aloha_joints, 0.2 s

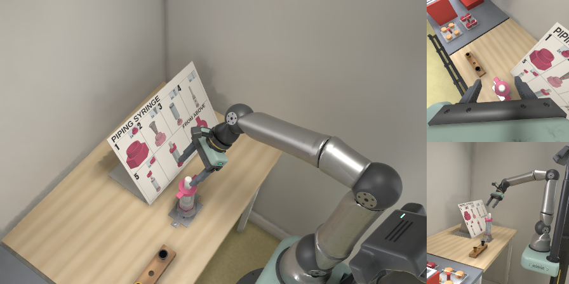R joints -28 -7 -36 116 34 58 99, 455 48 292, 32 51 -80, 85 -53 0, 74. Torso joints 428. Camera 147 532 1300, 25 -50 -83, -83 -56 8
[-0.491, -0.125, -0.621, 2.024, 0.602, 1.020, 1.729, 0.67, 0.428]

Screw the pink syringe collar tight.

[-0.492, -0.145, -0.682, 2.067, 0.785, 1.037, 1.547, 0.67, 0.428]
